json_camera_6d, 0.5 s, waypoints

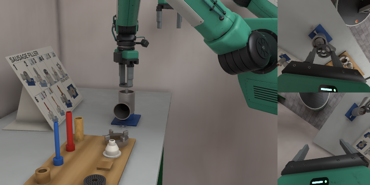R 140 -304 1276, -1 97 25, -80 14 -59, 110. L -48 -40 1064, -2 97 24, 49 21 -85, 52. Camera 393, 2 -97 -25
{"right": {"position": [0.140, -0.304, 1.276], "rotation": [0.606, 0.207, -0.768, -0.795, 0.142, -0.589], "gripper": 0.110}, "left": {"position": [-0.048, -0.040, 1.064], "rotation": [0.871, -0.102, 0.480, 0.490, 0.213, -0.845], "gripper": 0.052}}

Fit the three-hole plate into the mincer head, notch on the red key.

{"right": {"position": [0.140, -0.304, 1.275], "rotation": [0.599, 0.208, -0.773, -0.800, 0.140, -0.583], "gripper": 0.110}, "left": {"position": [-0.047, -0.036, 1.090], "rotation": [0.780, -0.142, 0.610, 0.626, 0.200, -0.754], "gripper": 0.042}}
